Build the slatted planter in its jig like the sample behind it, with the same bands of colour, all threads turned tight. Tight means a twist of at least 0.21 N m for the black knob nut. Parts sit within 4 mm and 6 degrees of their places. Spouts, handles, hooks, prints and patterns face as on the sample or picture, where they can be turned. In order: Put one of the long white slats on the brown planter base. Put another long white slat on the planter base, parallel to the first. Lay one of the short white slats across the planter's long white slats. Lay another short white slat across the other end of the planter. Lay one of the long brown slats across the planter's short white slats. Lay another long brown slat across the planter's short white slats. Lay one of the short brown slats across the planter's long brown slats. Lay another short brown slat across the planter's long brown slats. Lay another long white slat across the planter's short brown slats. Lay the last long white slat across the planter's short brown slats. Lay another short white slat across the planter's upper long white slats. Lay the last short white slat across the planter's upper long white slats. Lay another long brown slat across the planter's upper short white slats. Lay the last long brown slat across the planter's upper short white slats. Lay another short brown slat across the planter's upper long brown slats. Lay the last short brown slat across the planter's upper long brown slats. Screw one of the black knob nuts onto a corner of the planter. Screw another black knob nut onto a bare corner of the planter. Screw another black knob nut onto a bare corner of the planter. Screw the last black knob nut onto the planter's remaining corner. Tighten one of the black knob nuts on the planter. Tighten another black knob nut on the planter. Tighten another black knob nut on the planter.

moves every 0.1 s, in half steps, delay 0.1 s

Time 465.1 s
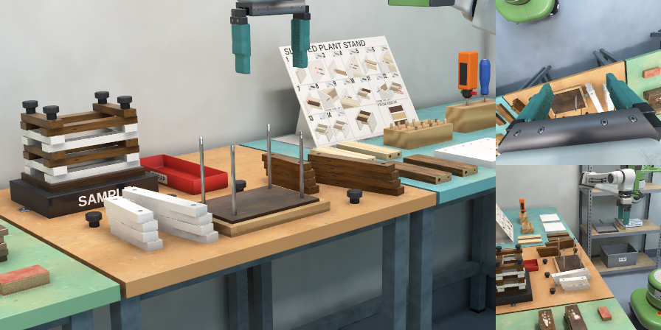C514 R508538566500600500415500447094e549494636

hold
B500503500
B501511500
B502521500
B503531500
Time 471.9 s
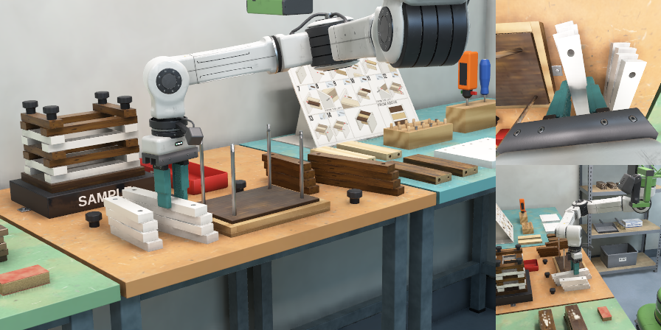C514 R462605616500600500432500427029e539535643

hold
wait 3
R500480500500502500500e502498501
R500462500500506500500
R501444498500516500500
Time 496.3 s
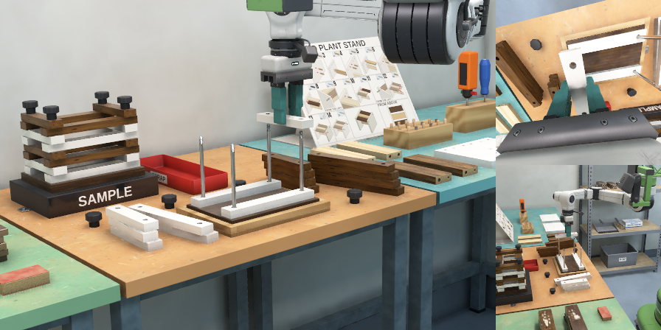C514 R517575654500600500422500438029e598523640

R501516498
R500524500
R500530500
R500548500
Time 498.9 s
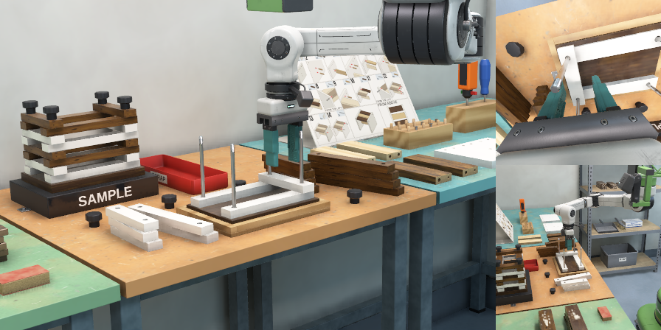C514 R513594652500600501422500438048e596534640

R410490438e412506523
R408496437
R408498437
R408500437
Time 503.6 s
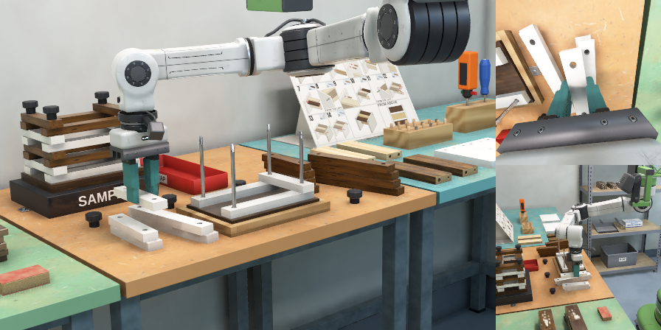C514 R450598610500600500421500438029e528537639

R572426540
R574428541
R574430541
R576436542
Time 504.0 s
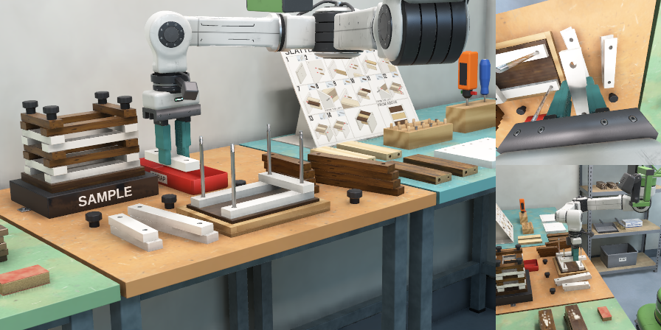C514 R465583618500600500422500438029e543529645

R577446542
R576462540
R549492527
R521518512
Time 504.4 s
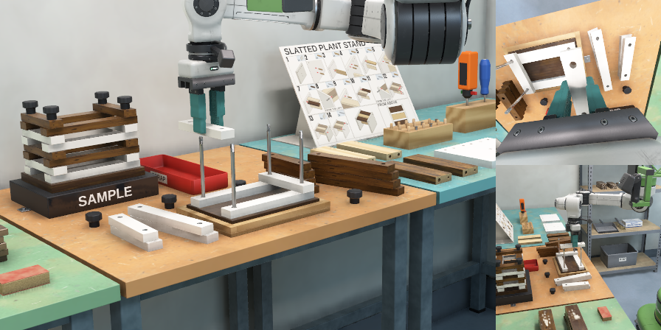C514 R481572626500600500422500438029e560523647

R504522502
hold
hold
hold
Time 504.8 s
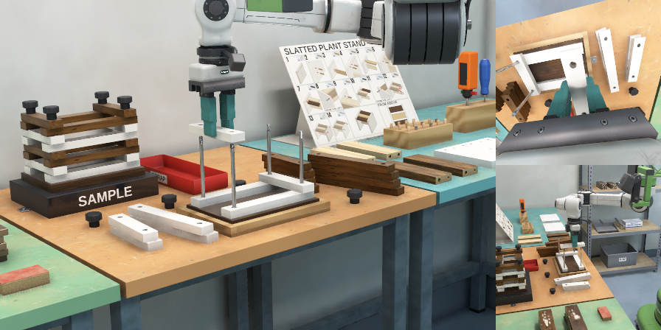C514 R484575628500600500421500438029e563525647

R499508497
R499516497499498502500
R500524500
R502530501500500500500
R500548500e497536497
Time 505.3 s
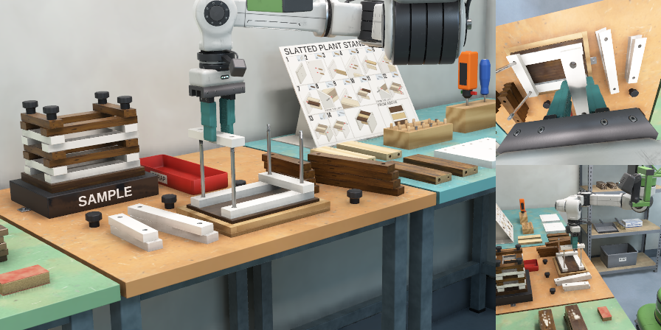C514 R483578628499600500422499437029e564526647

R498566499e500544496
R500580500e501546494
R500584500e505546494
R501578498
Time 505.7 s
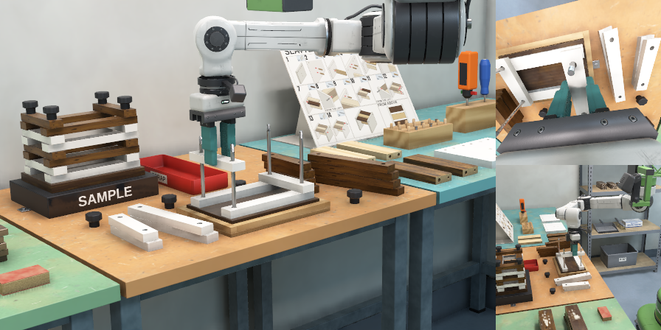C514 R483591628500600500422500438029e564534646

R501568498
R500548500
R502532501500500500519
R500514500
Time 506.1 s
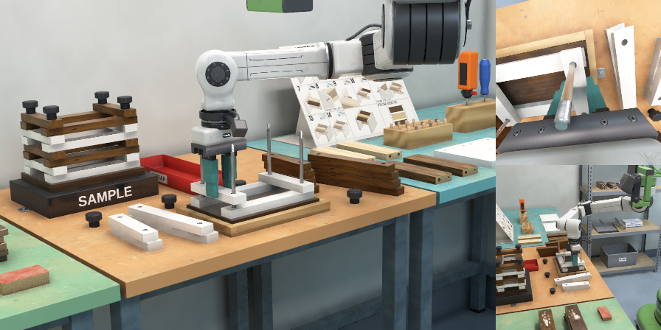C514 R483605628500600500422500438029e564542645

R500504500
hold
hold
hold
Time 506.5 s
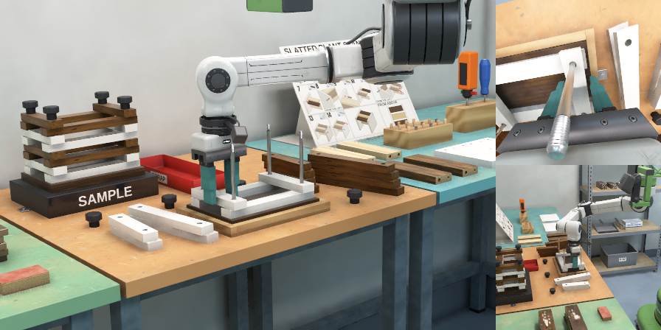C514 R483607628500600500422500438045e564543645

hold
hold
R500478500
R500454500
R504424502500504500500
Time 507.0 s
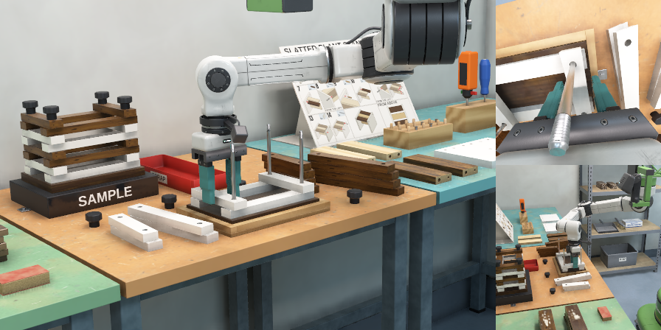C514 R483606628500600500422500438048e564542645

R506408505500510500500e506458507
R512416512500522500500
R518440519500534500500
R524460524500540500500
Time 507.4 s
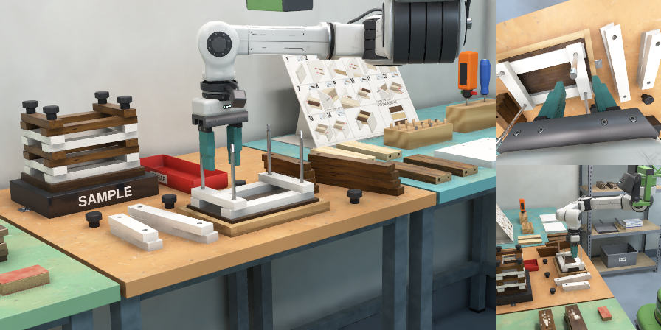C514 R485589629500600500417500444048e565534646

R526466525500540500500
R527472528500540500500
R527476528500540500500
R528480530498540499500
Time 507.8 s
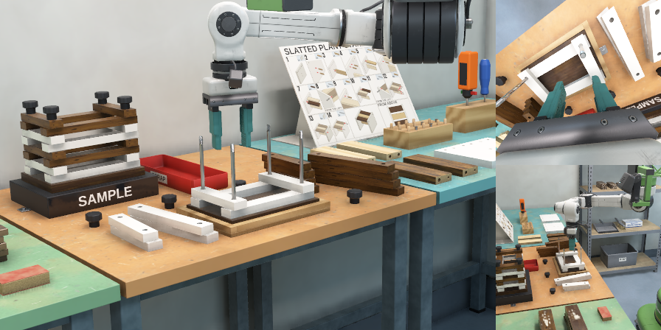C514 R490582634500600500405500470048e571530646

R528482530498540499500
R530484531500540500500
R530484531500540500500
R530486531500540500500
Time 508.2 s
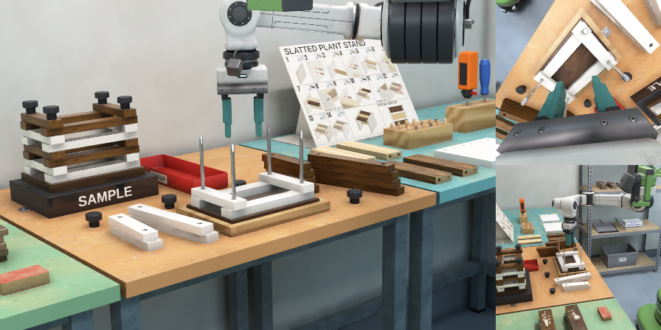C514 R496578641500600500400500498048e578528646

R530488531500538500500
R531490532501538498500
R531490532501540498500e529502494
R531492532500540500500
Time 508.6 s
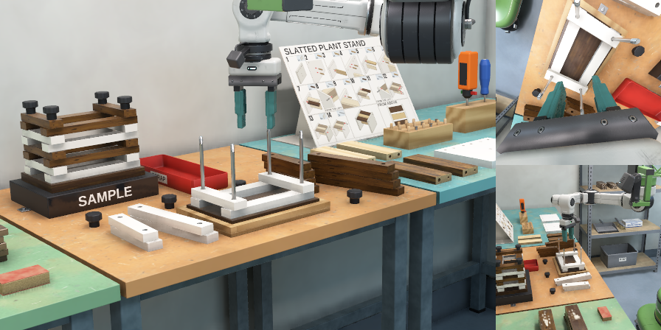C514 R502575647500600500404500526048e584527645

R531494532500540500500
R531494534500540500500
R531494534500540500500
R533496533500540500500
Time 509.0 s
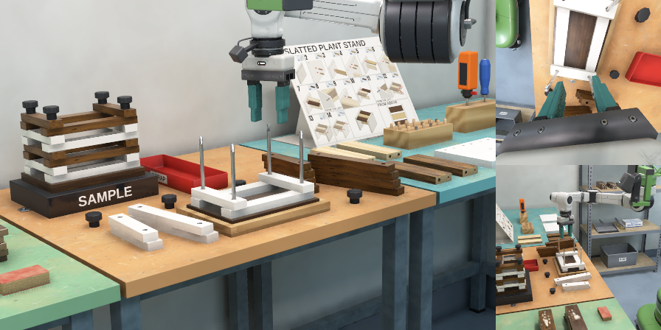C514 R508574654500600500415500553048e589527643

R531496532500540500500
R531498532500540500500
R531498532501538498500
R533500533501538498500
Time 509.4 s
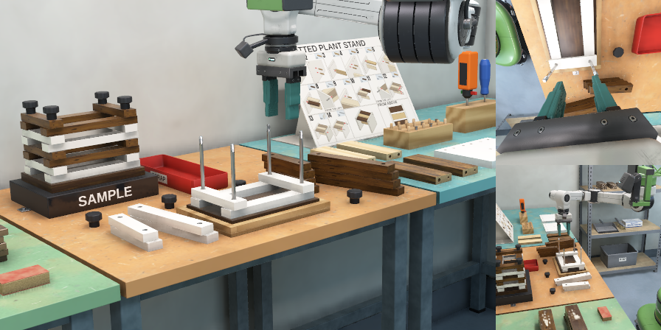C514 R515573661500600499434500575048e594527642

R531500534500540500500
R531502534500540500500
R531502532500540500500
R531504532500540500500
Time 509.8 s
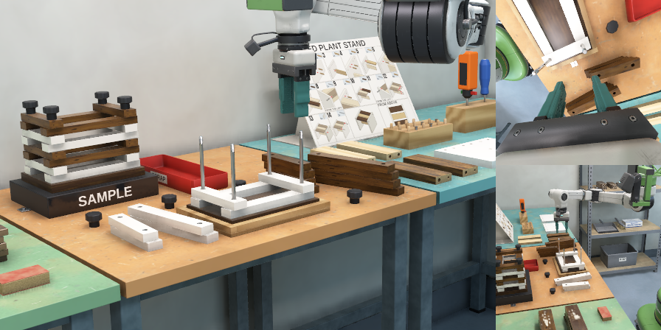C514 R522574668500600499458501591048e598526640

R533504533500540500500e514510493
R531504532500540500500
R531506532500540500500
R531508534503540499500
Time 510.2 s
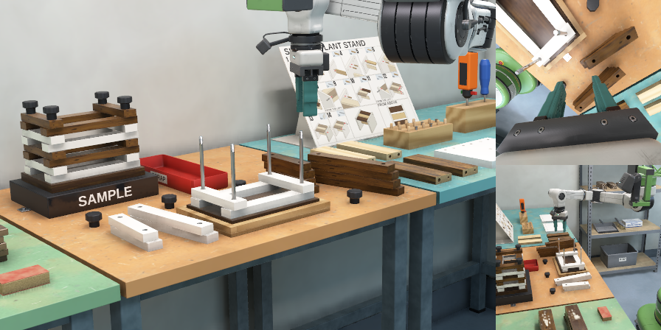C514 R528574675500600499486501599048e601528639

R531510532501538498500
R530510531500538500500
R530512531500540500500
R530514531500540500500
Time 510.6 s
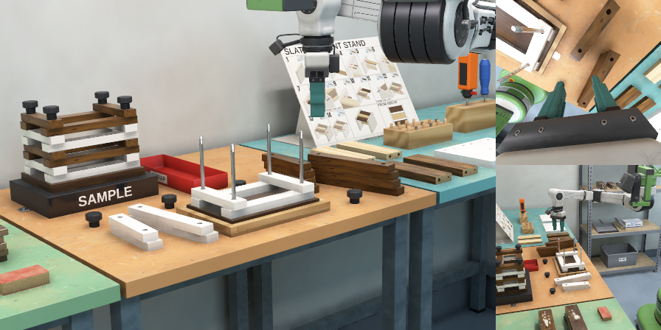C514 R535576682500600499514501599048e603528638

R530516531500540500500
R530518530502540501500
R529522529503540499500
R529530529501538498500
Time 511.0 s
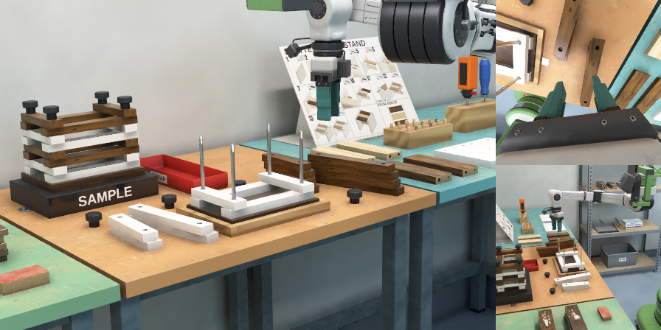C514 R541580688500600499542501591048e605530637

R525536527500536500500
R518538519500526500500
R512536512500514500500
R504524506500506500500
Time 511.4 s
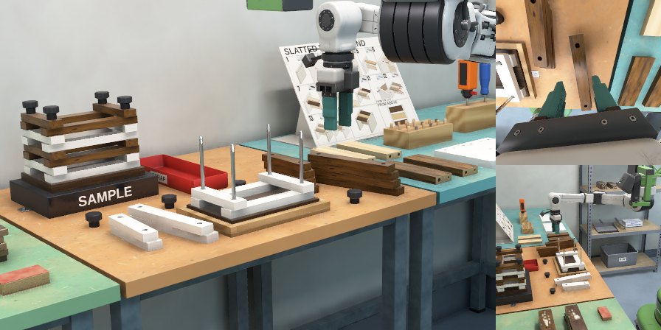C514 R546587693500600500563500577048e605533636

hold
hold
hold
hold
R501516498
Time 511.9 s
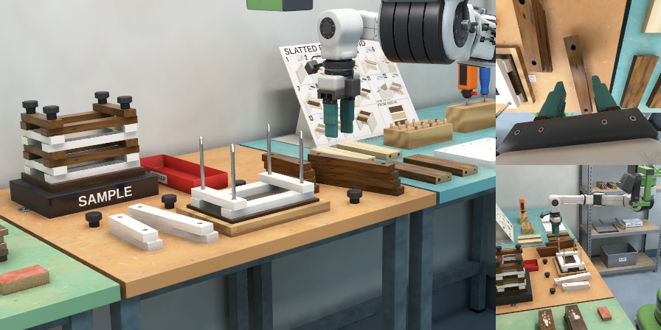C514 R547590694500600499565500576048e605535636

R501534498
R501554498
R500560500e496538494
R500556500
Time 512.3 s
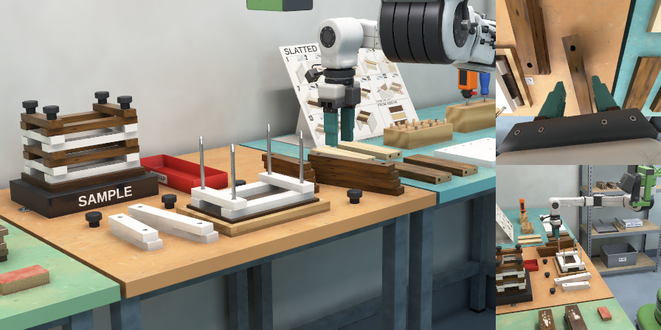C514 R547596694500600499565501576048e605538636

R500540500
R500518500
R500506500
hold
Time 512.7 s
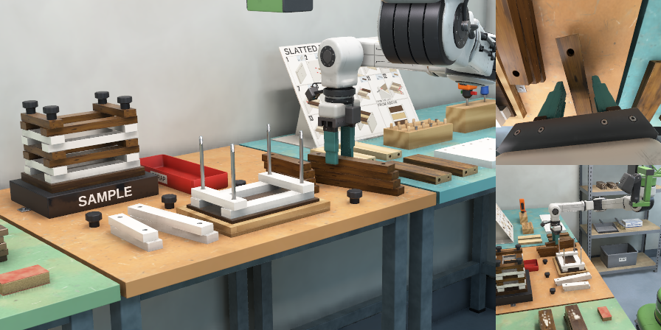C514 R547605694500600499565500576048e604543635

R500500500500500500460
R500498500500500500460
R500498500500500500460
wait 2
R501500498500500500460
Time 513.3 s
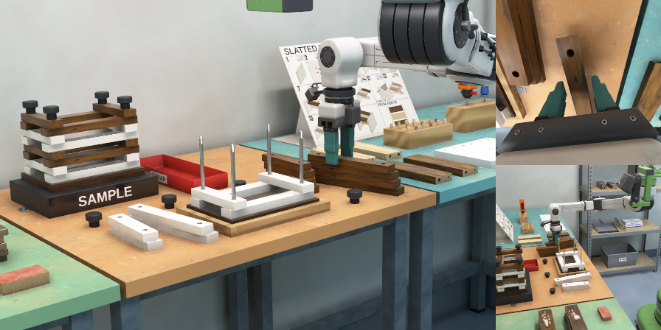C514 R547605694500600500565500576042e604543635

R501500498500500500467
hold
R500500500
hold
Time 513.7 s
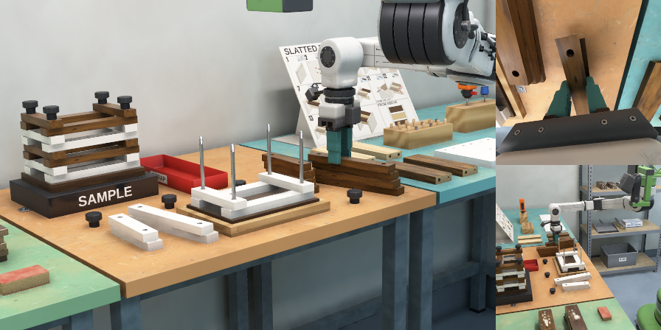C514 R547605694500600499565500576029e604543635

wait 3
R500480500
R499458497502496501500
R496434494502486501500
R491420487500476500500
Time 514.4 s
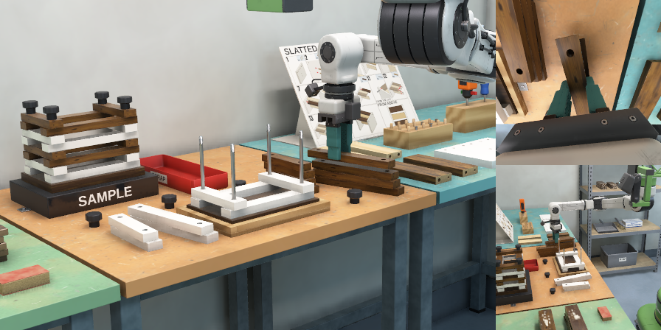C514 R547601694500600500565500576029e604541635

R484414477498470499500
R479418468500466500500
R473426459500462500500
R467432452498462499500
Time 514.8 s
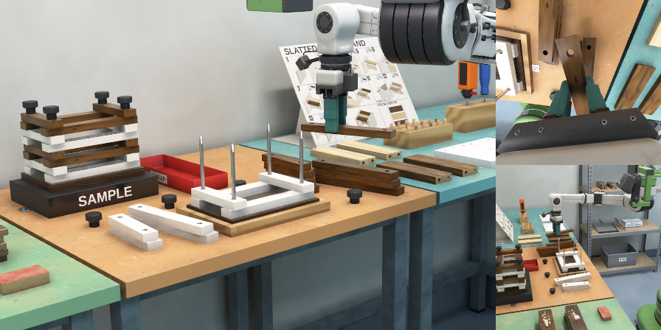C514 R544585690500600500548500588029e606532636

R463438447498462499500
R459444441500464500500
R457452436500464500500e493456506
R455460435500462500500
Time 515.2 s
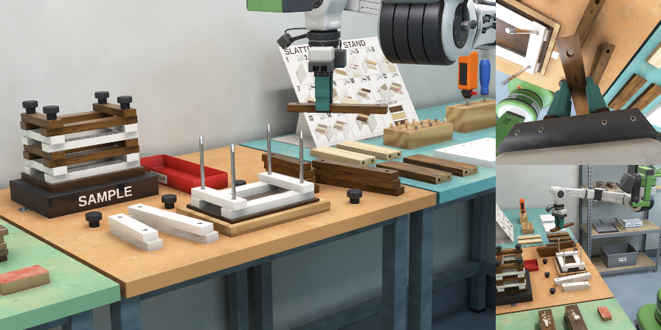C514 R536572679500600500522500597029e606526637

R454466432498462499500
R452470432498462499500
R451474429500464500500e479462508
R450480428500464500500e476458509
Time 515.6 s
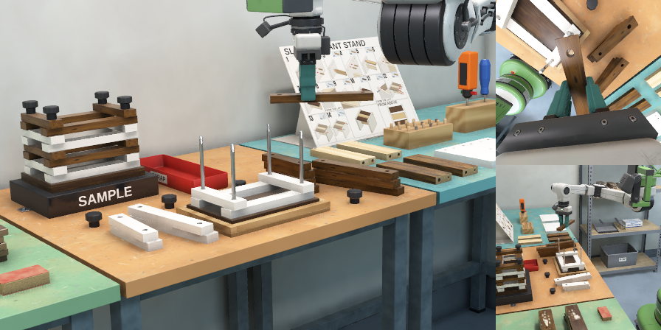C514 R526565665501600500495500600029e603519638

R450484426500464500500
R450490428497462501500
R450496426497462501500
R449500425500462500500
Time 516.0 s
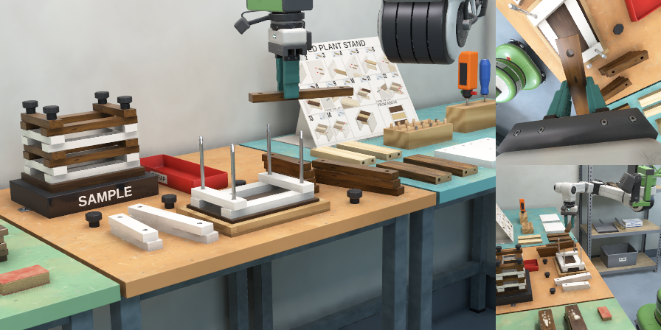C514 R516561650500600500469500595029e597513640

R449506425500462500500
R451516429500464500500
R459538441500474500500
R468558454500484500500
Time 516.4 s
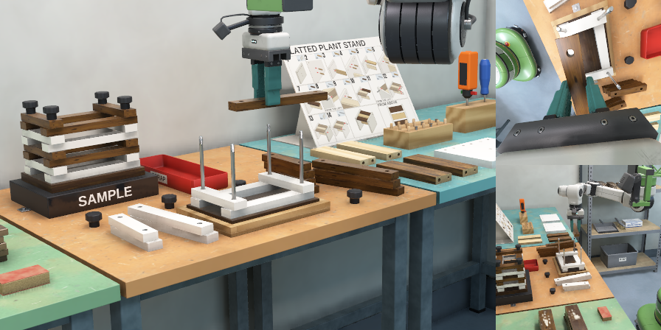C514 R505563635500600500444500583029e587514644

R483558475500492500500
R493542490
R501522498
R500508500
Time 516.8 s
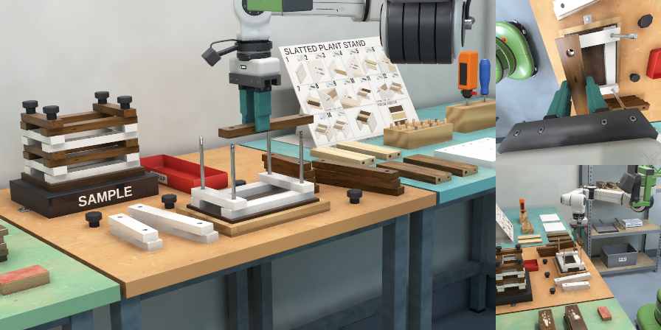C514 R501574629500600501438500579029e581519645

hold
hold
hold
R502506501
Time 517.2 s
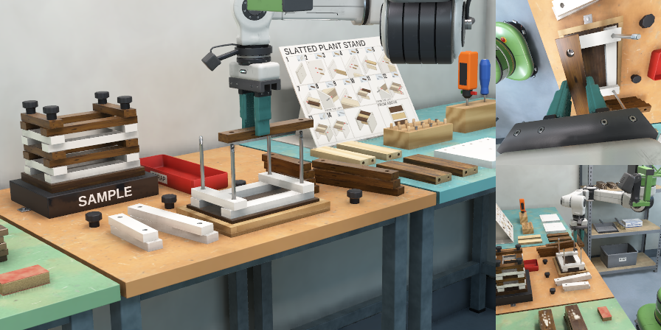C514 R501575629500600501438500579029e581520645

R502514501
R500520500
R500524500
R500540500
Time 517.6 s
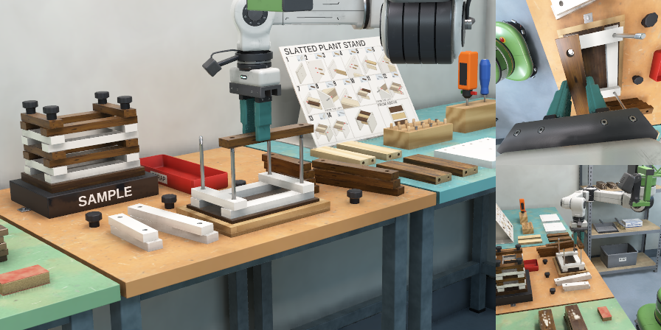C514 R501578629500600501438500579029e582521645

R500556500
R500570500
R501574498e500550496
R501570498
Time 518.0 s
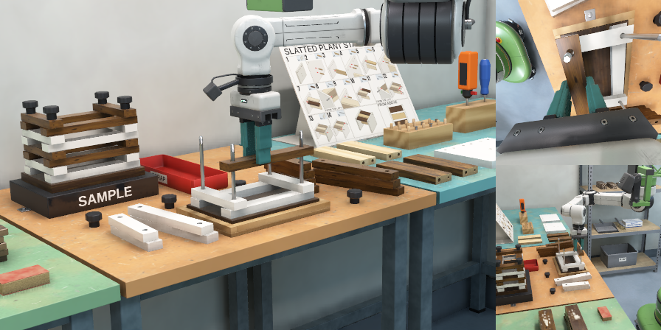C514 R501591629500600501438500579029e582527645

R500560500
R502542501
R500526500500500500519
R500512500
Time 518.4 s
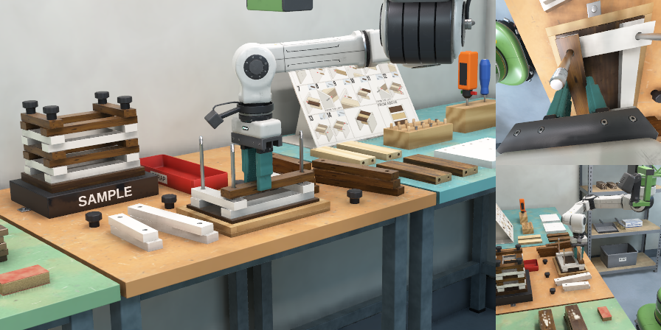C514 R501602629500600501438500579029e582535644

hold
hold
hold
hold
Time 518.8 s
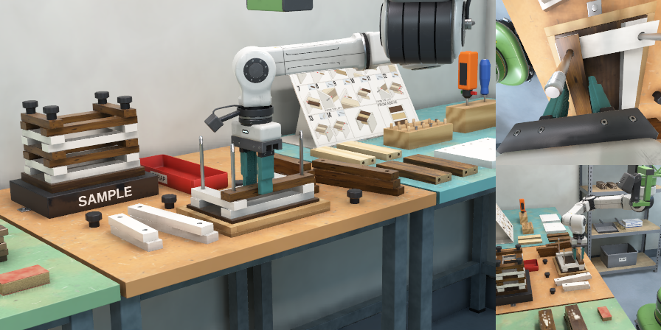C514 R501603629500600500438500579041e582536644

hold
hold
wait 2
R500480500
R500458500
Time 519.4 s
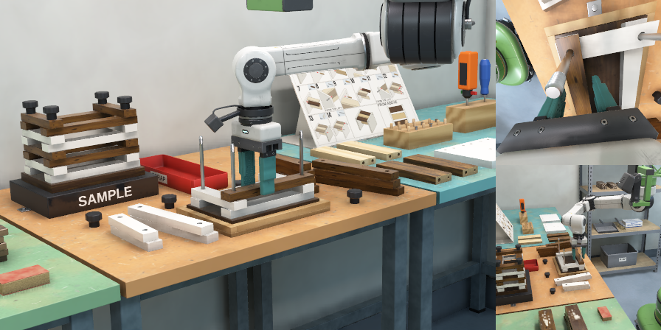C514 R501603629500600500438500579048e582536644

R504430502500504500500
R506412507500512500500
R512410517500522500500
R519420526500532500500
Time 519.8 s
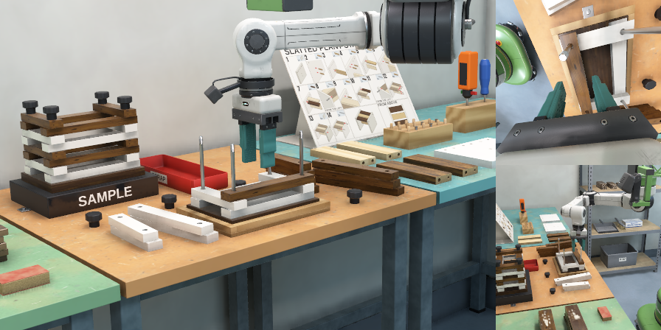C514 R502588630500600501443500582048e582529645

R530434540500536500500
R536446550500538500500e544478490
R545464560498538499500
R548478564498538499500
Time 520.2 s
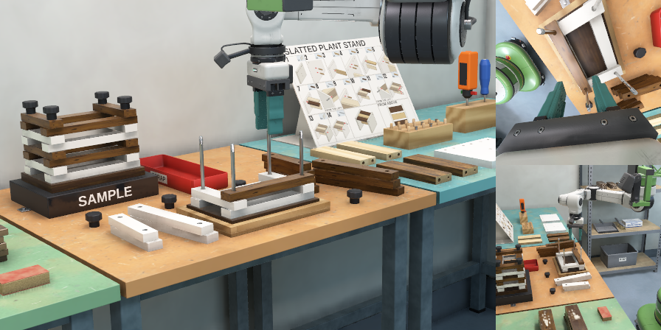C514 R508575639500600500466500594048e589521643

R550488567500538500500
R548496568502538501500
R550504569500536500500
R550512567500536500500
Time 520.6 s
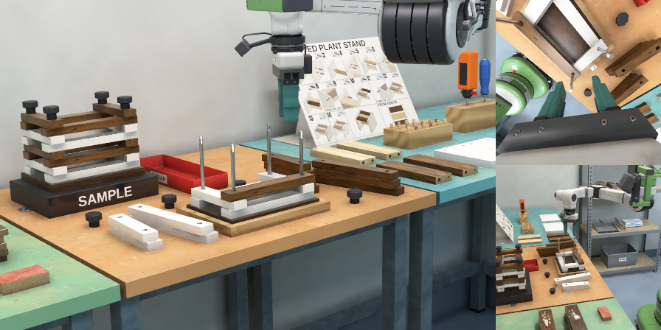C514 R518573653500600500492500600048e599520640

R549516567500538500500
R549520567500538500500
R549522567501538498500
R549526567503536499500
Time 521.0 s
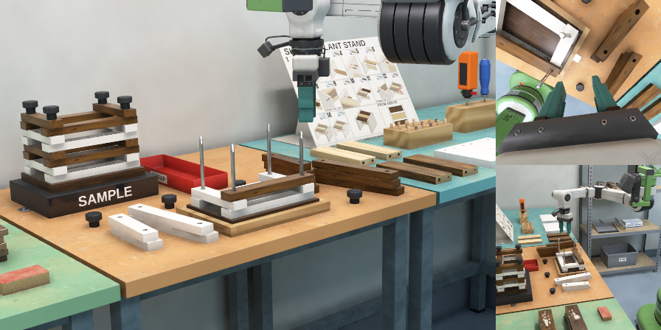C514 R529576667500600499519501598048e605521637

R546528563502536501500
R546530563500538500500
R546532563500538500500
R544536562502536501500
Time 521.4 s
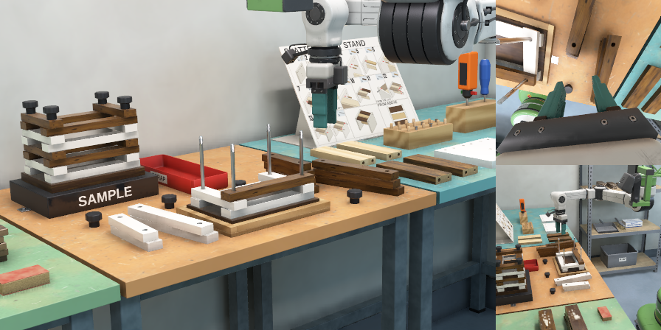C514 R539582680500600499545501589048e608524636

R543540560502534501500
R541540554501530498500
R530536540501520498500
R519528526
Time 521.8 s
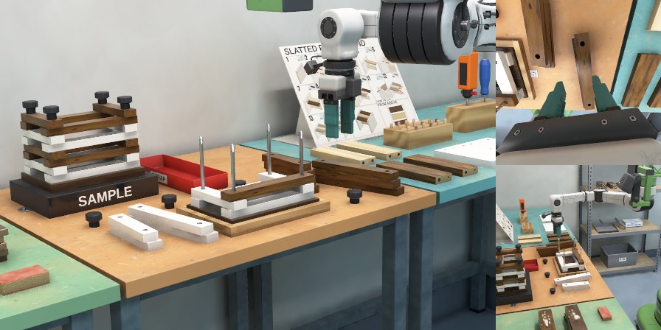C514 R547591692500600499564500577048e607528636

R509516513502502501500
hold
hold
hold
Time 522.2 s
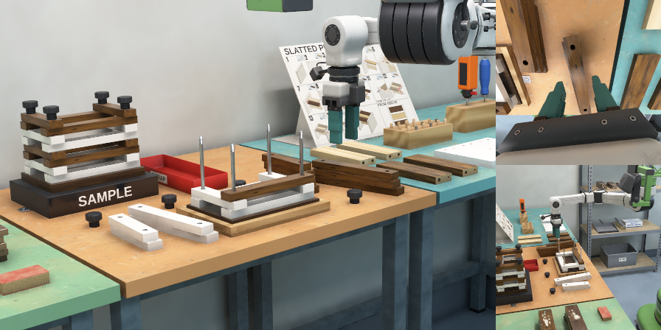C514 R549594694500600500566500575048e607530636

hold
R500516500
R500536500e496528498
R499556497
R499562497
